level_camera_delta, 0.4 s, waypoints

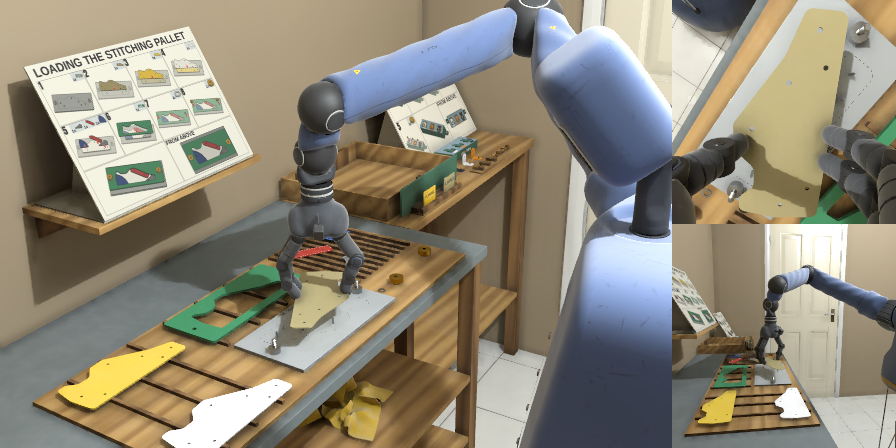R -54 737 1442, 0 100 0, -100 0 2, 71, tips 0 -47 176, 15 47 178, -15 46 178. Base. Camera 826, -1 39 92, 100 3 0

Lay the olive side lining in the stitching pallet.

R502511503500559501485t500515498i500488499m500488499 B500500500
